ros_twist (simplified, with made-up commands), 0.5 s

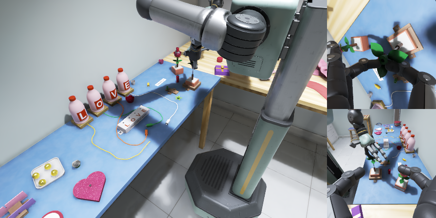R 432 -425 1115, 5 97 -25, 100 -5 1, 60, tips 0 -40 137, 23 102 129, 0 38 139, -23 103 129. L 391 -181 940, 29 -41 -87, -62 61 -49, 6, tips 0 15 128, 23 -84 143, 0 -8 131, -23 -80 144. Base. Camera -28 801 1492, 42 -63 -65, -85 -52 -4

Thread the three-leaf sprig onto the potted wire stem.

right_twist: {linear: {x: -0.001, y: 0.000, z: 0.000}, angular: {x: 0.00, y: 0.00, z: 0.00}}
right_gripper: {position: 0.060}
right_thumb: {thumb_x: 0.000, thumb_y: 0.000, thumb_z: 0.000}
right_index: {index_x: 0.000, index_y: 0.000, index_z: 0.000}
right_middle: {middle_x: 0.000, middle_y: 0.000, middle_z: 0.000}
right_ring: {ring_x: 0.000, ring_y: 0.000, ring_z: 0.000}
left_twist: {linear: {x: -0.002, y: 0.000, z: -0.003}, angular: {x: 0.00, y: 0.00, z: 0.00}}
left_gripper: {position: 0.000}
left_thumb: {thumb_x: 0.000, thumb_y: 0.003, thumb_z: 0.002}
left_index: {index_x: 0.000, index_y: -0.002, index_z: -0.001}
left_middle: {middle_x: 0.000, middle_y: -0.002, middle_z: 0.002}
left_ring: {ring_x: 0.000, ring_y: -0.002, ring_z: -0.002}
cmd_vel: {linear: {x: 0.000, y: 0.000}, angular: {z: 0.000}}
